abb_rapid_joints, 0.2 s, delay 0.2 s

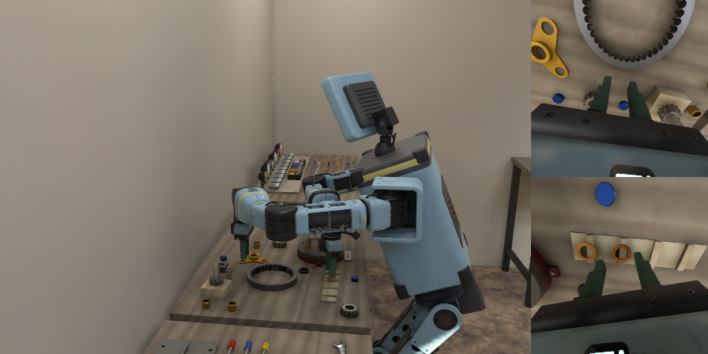R joints 100 -11 -94 106 77 -92 93, 248 126 47, 0 0 -100, -42 91 0, 45. L joints 110 33 -91 88 -92 88 -119, 547 174 93, 0 0 -100, -11 99 0, 27. Torso joints 441. Base. Camera -34 1794 831, 29 -92 -26, -96 -29 -1
T_ROB_R: MoveAbsJ [99.8,-10.9,-94.5,106.4,77.5,-91.7,93.1], vmax, fine, tool0;
T_ROB_R: g_MoveTo 45.3;
T_ROB_L: MoveAbsJ [110.1,33.1,-90.5,88.3,-92.0,88.0,-118.6], vmax, fine, tool0;
T_ROB_L: g_MoveTo 26.9;
Set_torso [440.8];
Set_base [0.0,0.0,0.0];

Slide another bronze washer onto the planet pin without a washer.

T_ROB_R: MoveAbsJ [99.3,-11.7,-95.1,105.9,77.0,-91.5,93.4], vmax, fine, tool0;
Set_base [-0.1,-0.2,0.0];
